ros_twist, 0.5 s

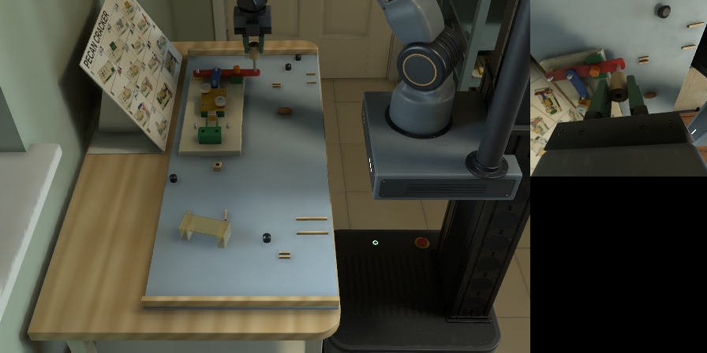R 457 -257 132, 0 -1 -100, -100 -1 0, 27. Base. Camera 375 1151 1025, 3 -71 -70, -100 -2 -2

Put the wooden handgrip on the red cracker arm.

twist: {linear: {x: 0.000, y: -0.001, z: -0.055}, angular: {x: 0.00, y: 0.00, z: 0.00}}
gripper: {position: 0.000}
cmd_vel: {linear: {x: 0.000, y: 0.000}, angular: {z: 0.000}}
